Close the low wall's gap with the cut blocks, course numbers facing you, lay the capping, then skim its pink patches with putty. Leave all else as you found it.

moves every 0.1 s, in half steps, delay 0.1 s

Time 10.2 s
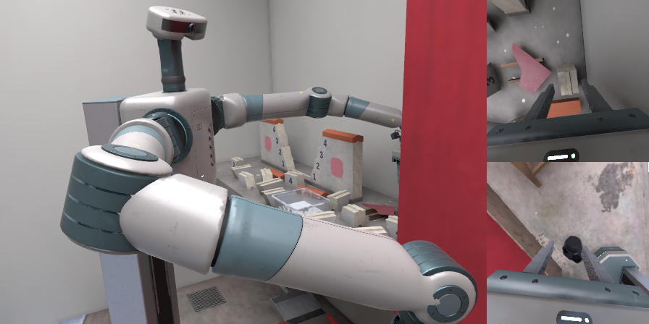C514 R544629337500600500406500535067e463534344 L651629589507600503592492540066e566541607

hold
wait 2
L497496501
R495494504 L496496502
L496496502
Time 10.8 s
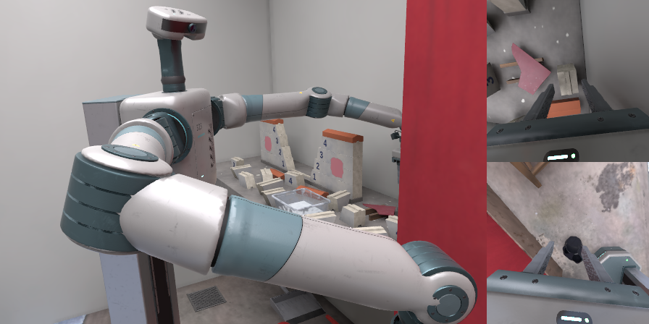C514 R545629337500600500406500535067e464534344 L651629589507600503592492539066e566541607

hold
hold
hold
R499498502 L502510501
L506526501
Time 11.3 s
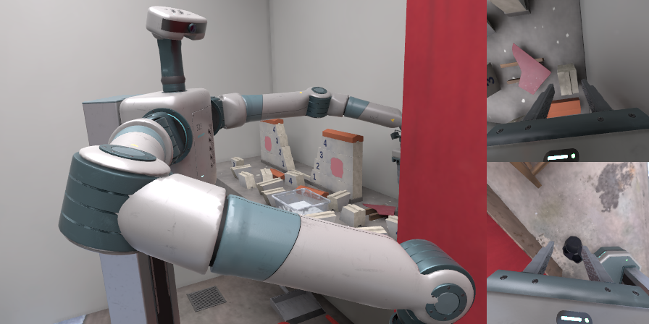C514 R544629338500600500406500535067e463534344 L651629589507600503592492539066e566541608

L506550501
L503568502
L501570503
L498560503
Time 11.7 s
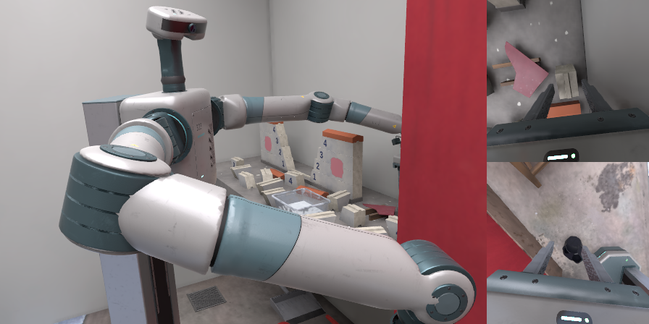C514 R544629337500600500406500535067e463534344 L652637589507600503592492539066e567545605

L497538501
L497518501500500500460
L497506501500498500460
L497500501500498500460
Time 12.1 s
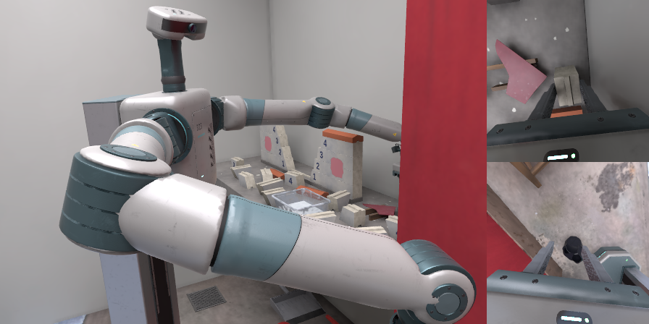C514 R544629338500600500406500535067e463534344 L653643589507600503592492539050e567550603

L498500503500500500490
L498500503500500500490
L498500503500500500490
L498498503
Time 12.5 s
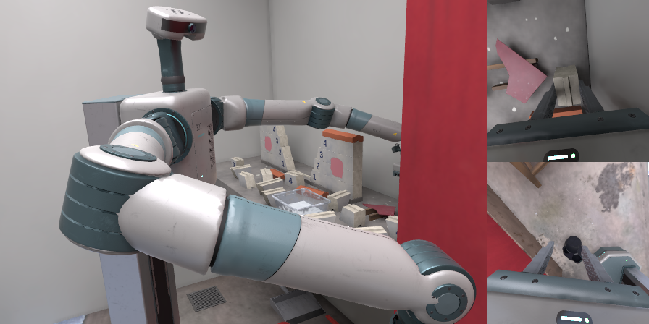C514 R544629338500600500406500535067e463534344 L653643589507600503591493540049e567550602

L498482503
L494462501
L483430494498492499500
L460408484497484501500
L426410468496468502500
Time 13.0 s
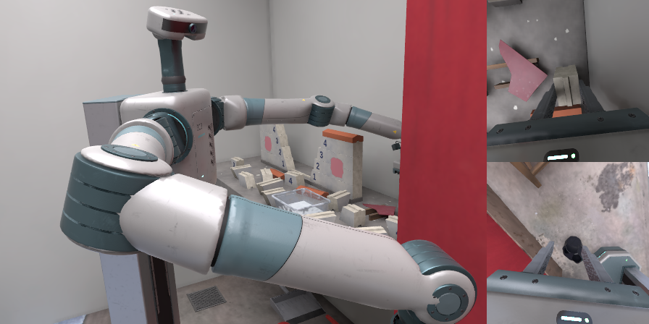C514 R544629338500600500406500535067e463534344 L652639589507600503591492541049e567547604

L395428453497454505500
L367448441497442505500e463430571
L352460431494434506500e461436565
L341466426494430506500
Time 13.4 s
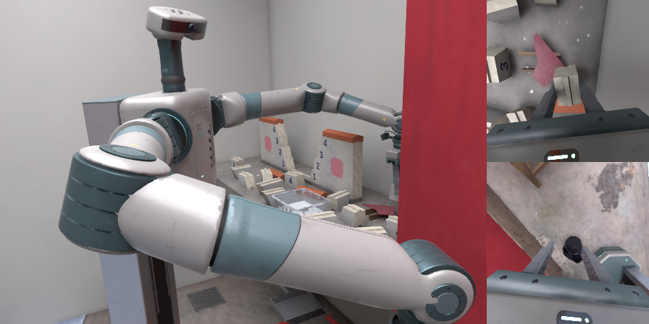C514 R544629338500600500406500535067e463534343 L640627583506600503581493558049e562535616

L336468426493426507500
L338468427493428507500
L344470428493430507500
L368474439496442507500
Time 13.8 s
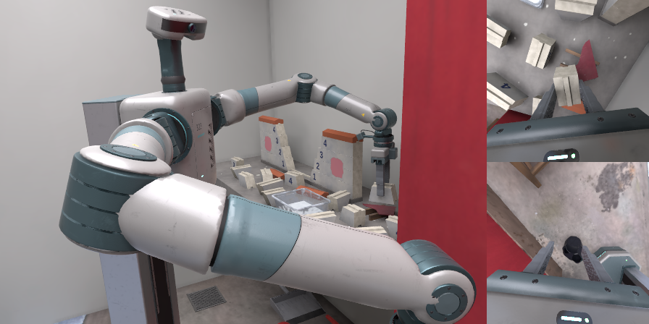C514 R544629338500600500406500535067e463534344 L617622571503600502555497584049e556527625

L399480453497454505500
L437488472498470503500
L466492486
L484496495
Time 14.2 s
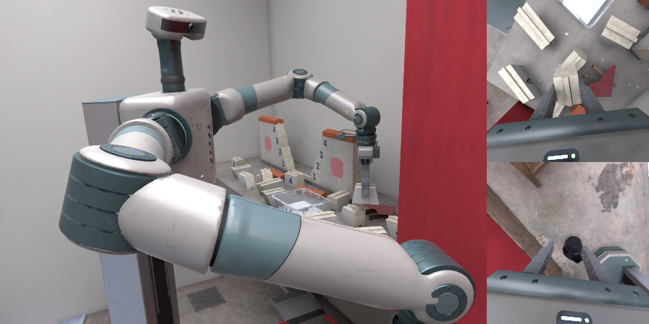C514 R544629338500600500406500535067e463534344 L600619563501600500530500595049e553524629

L493498500499498502500
hold
hold
hold
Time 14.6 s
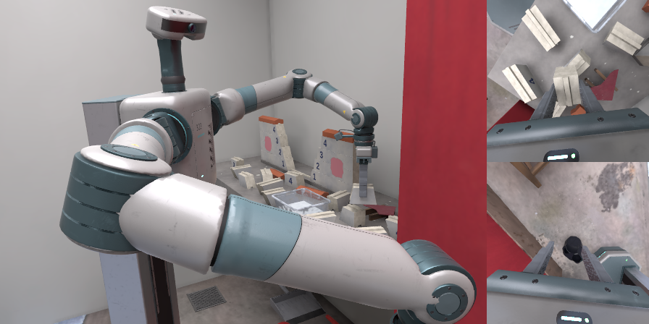C514 R544629338500600500406500535067e463534344 L598619562500600500527500596049e552523629

B497504500
B490511500
B480521499
B471530499
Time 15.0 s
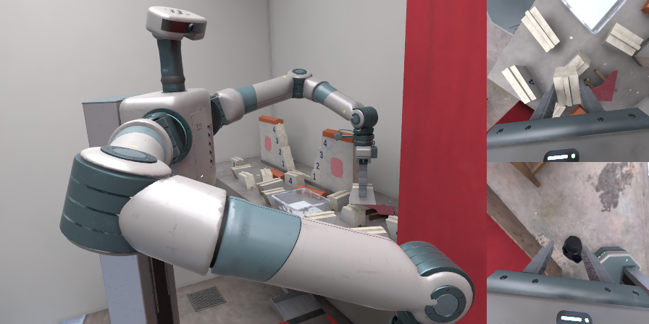C514 R544630339499600500406499535067e462534346 L597619563499600500527500596049e551523631

B464538499
B459543500
B456547500
B455548499
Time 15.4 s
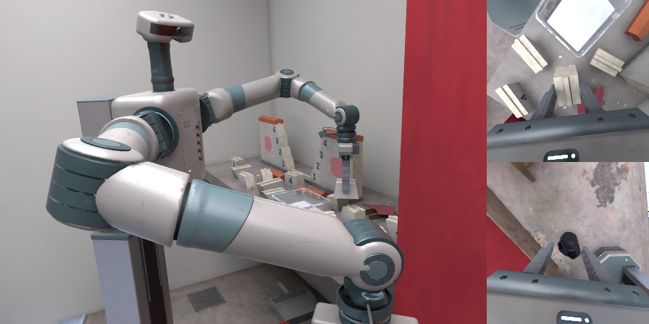C514 R531628356500600500407500536067e450534362 L585619581500600500528500596049e540523648

B455548499
B457545499
B461541499
B467535499
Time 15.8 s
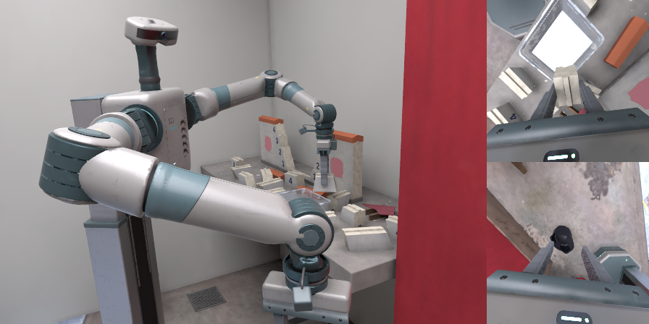C514 R516629379500600500407500536067e436534385 L571619603500600500528501596049e526524670

B474527500
B483518500
B492509500
B496508500
